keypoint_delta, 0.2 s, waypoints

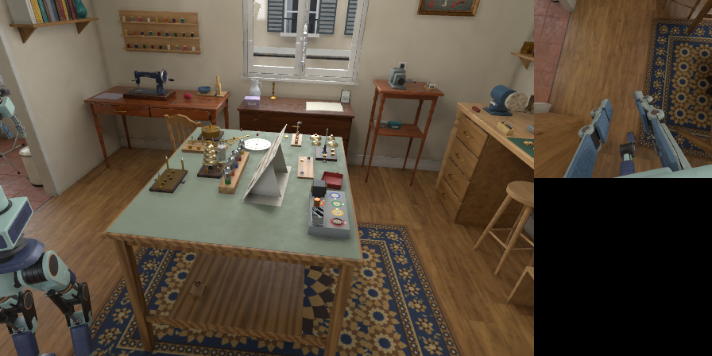R -1107 568 1343, -12 91 40, 96 0 28, 40. Base. Camera 890, 1 50 87, 100 -2 0

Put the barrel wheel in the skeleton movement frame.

R501500499500499501500499501 B557505434
